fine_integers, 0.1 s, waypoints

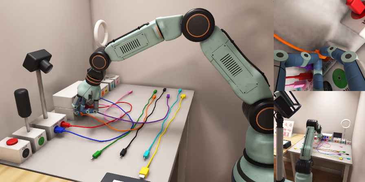R 651 78 33, 43 0 -90, 90 1 43, 7, tips 0 -10 132, 12 2 145, -12 3 146. Base. Camera 150 843 446, 30 -89 -35, -95 -32 -2
65064,7755,3266,19603,19879,4419,695,0,-985,13229,1244,247,14540,-1159,267,14562,0,0,0

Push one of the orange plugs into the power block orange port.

64811,7881,3066,19497,19767,4624,0,0,-440,13027,-450,-242,13533,182,-43,13831,85,-16,0
